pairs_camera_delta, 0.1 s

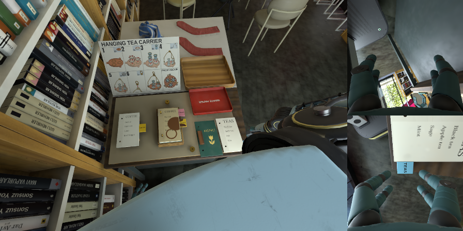R 387 122 713, 0 49 87, -10 -87 49, 55, tips 18 -35 131, 19 36 131, -19 35 131, -19 -36 131. L -138 426 770, 52 -14 84, -30 -95 2, 112, tips 19 66 131, 19 -66 131, -19 -66 131, -19 66 131. Base. Head -27 60. Camera 1529, 0 -50 -87

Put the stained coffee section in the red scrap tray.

R: position x=-18 y=-20 z=-25 rotation rx=+1.5 ry=+0.0 rz=+0.0 grip=-1 thumb thumb_x=+0 thumb_y=+0 thumb_z=+1 index index_x=+0 index_y=+0 index_z=+0 middle middle_x=+0 middle_y=+0 middle_z=+0 ring ring_x=+0 ring_y=+0 ring_z=+0 | L: position x=+0 y=+0 z=+0 | base forward=+0 left=+0 turn_left=+0.0 | head pan=+0.0 tilt=-0.1
